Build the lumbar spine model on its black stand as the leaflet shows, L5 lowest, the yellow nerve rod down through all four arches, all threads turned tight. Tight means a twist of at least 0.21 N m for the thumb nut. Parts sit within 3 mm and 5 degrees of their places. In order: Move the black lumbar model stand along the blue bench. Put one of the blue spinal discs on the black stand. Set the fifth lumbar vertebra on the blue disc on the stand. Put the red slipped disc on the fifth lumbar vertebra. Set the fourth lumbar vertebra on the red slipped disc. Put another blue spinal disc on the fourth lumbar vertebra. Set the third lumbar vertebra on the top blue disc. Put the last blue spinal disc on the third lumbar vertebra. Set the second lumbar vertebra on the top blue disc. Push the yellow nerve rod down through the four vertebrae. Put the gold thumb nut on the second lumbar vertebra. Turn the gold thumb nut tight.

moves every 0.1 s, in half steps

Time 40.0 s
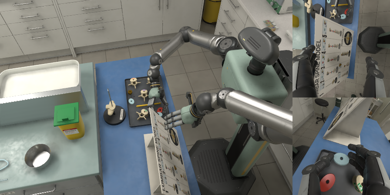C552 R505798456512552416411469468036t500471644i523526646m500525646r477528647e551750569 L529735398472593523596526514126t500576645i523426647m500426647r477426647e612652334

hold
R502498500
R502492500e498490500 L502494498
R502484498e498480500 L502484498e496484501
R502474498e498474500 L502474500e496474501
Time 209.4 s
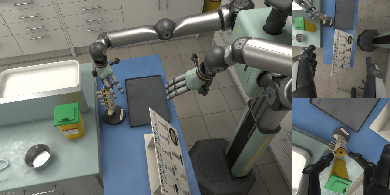C552 R437741462500600500573500432036t500472645i523603629m500525646r477603629e514678490 L529681398472593523596526514126t500576645i523426647m500426647r477426647e613598335

R506498503500394498500
R506498503498396498500e500494502
R506496503498418500500e500504500
R506498503500462500500
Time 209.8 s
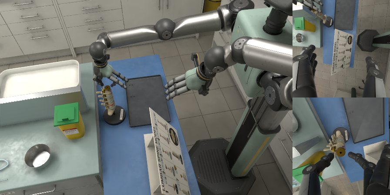C552 R437741462500600500600500491036t500472645i523603629m500525646r477603629e514679490 L529681398472593523596526514126t500576645i523426647m500426647r477426647e613597335

R504498501500490500500
hold
hold
R506506503
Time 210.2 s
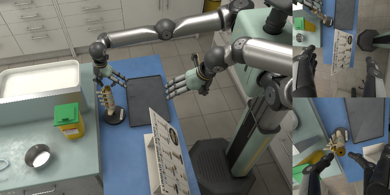C552 R437741462500600500600500492036t500472645i523603629m500525646r477603629e514679490 L529681398472593523596526514126t500576645i523426647m500426647r477426647e613597335

R506514501
R506518501
R506516501
R506510503
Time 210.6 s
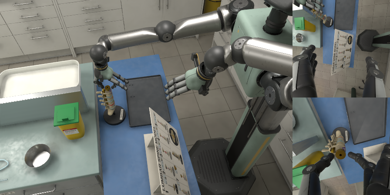C552 R437745462500600500600500492036t500472645i523603629m500525646r477603629e514681490 L529681398472593523596526514126t500576645i523426647m500426647r477426647e613597335

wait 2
Rt500501500m500499500
Rt500504500m500496500
hold
R506498501t500504500m500496500
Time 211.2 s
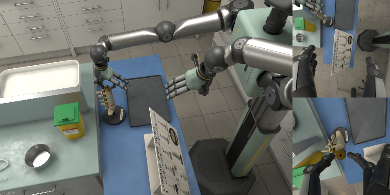C552 R437745462500600500600500492030t500475644i523603629m500523646r477603629e515682490 L529681398472593523596526514126t500576645i523426647m500426647r477426647e613597335

Rt500504500m500496500
Rt500504500m500496500
Rt500501500m500499500
Rt500503499i500499501m500494498r500499501
Rt500507498i500495504m500488496r500497503
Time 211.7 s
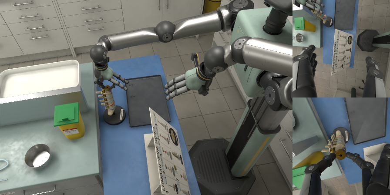C552 R437745462500600500600500492024t500477645i523602630m500519646r477602629e515682490 L529681398472593523596526514126t500576645i523426647m500426647r477426647e613597335

Rt500510497i500493506m500486495r500494505
R506498503500508500500i500494505r500494505
R506498503500546502500t500511497i500494505m500486495r500494505
R506496501500588502500i500494505r500494505e504522499
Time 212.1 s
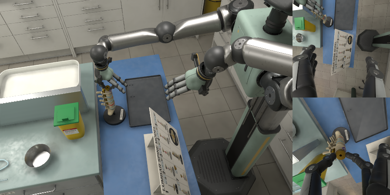C552 R437745462500600500595500468022t500478645i523595636m500518646r477596635e515683490 L529681398472593523596526514126t500576645i523426647m500426647r477426647e613597335

R506498501502606500500i500493505r500493505
R506498501502610500500r500493504e508532489
R506496501500610502500r500493504
R506498501500610502500i500498501r500493504
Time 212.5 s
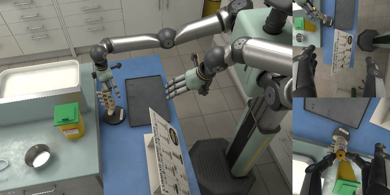C552 R437745462500600500541500409022t500478645i523589640m500518646r477587640e516690488 L529681398472593523596526514126t500576645i523426647m500426647r477426647e613598335

R506498501502612500500i500498501r500493504
R506496501502612500500i500498501r500493504
R506498499500610502500i500496502r500494503
R506498499500610502500
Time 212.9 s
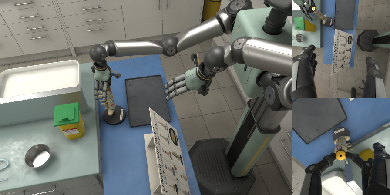C552 R436745462500600499459500409022t500478645i523585642m500518646r477579644e520699484 L529681398472593523596526514126t500576645i523426647m500426647r477426647e613598335

R506496501502610500500i500496502
R506496501502610500500i500496502
R504498499502610502500
R504498499502608502500
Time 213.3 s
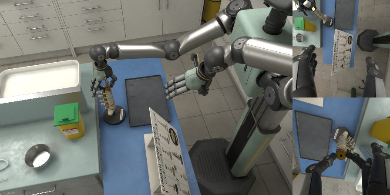C552 R436745462500600500405500469022t500479645i523581644m500519646r477578645e522704483 L529681398472593523596526514126t500576645i523426647m500426647r477426647e613598335

R506498499502612500500i500497501m500484494
R506498499502612500500
R504498501502612500500
R504498501502610500500
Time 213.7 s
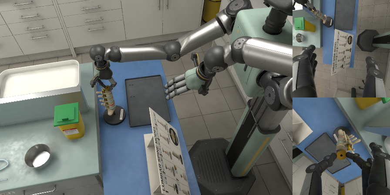C552 R436745462501600499414501551022t500480645i523579645m500519646r477578645e523706483 L529681398472593523596526514126t500576645i523426647m500426647r477426647e613598335

R506496499504610503500
R506496499504610503500
R506498501502610500500
R504496501502610500500
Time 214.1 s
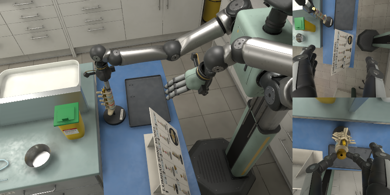C552 R437745462500600499479501598022t500480645i523579645m500520646r477578645e523705482 L529681398472593523596526514126t500576645i523426647m500426647r477426647e613598335

R504496501502610500500
R506496501502612500500
R506496501502610500500
R506496501502610500500
